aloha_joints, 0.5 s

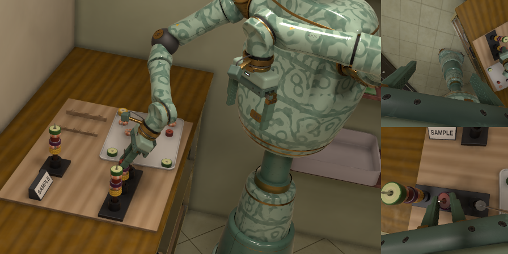R joints 46 36 -85 92 45 -86 -57, 459 -222 145, 45 -22 -86, -44 -90 -1, 22. L joints 128 43 -112 104 151 -107 90, 409 211 560, 0 0 -100, 0 -100 0, 110. Torso joints 601. Base. Camera 1271 1033 1254, -54 -64 -54, -80 58 12
[2.226, 0.750, -1.951, 1.823, 2.634, -1.873, 1.573, 1.00, 0.803, 0.622, -1.489, 1.609, 0.786, -1.498, -0.992, 0.20, 0.601, 0.000, 0.000, 0.000]

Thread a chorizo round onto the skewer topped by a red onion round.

[2.227, 0.751, -1.951, 1.824, 2.634, -1.874, 1.573, 1.00, 0.804, 0.625, -1.488, 1.613, 0.797, -1.495, -0.997, 0.42, 0.601, 0.000, 0.000, 0.000]
